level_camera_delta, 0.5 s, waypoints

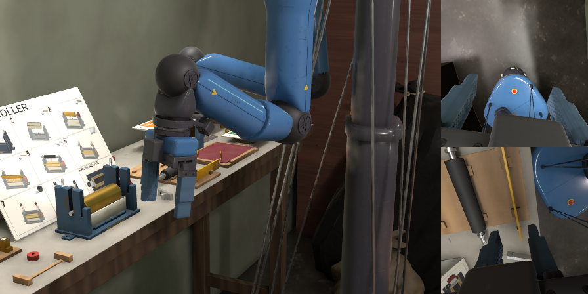R -79 506 1828, 0 100 -1, 88 0 -47, 36. L -99 429 1161, -11 99 -8, -62 0 79, 94. Camera 624, 0 27 96, 100 0 0

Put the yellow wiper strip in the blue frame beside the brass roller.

R522534535501499499500 L500500500
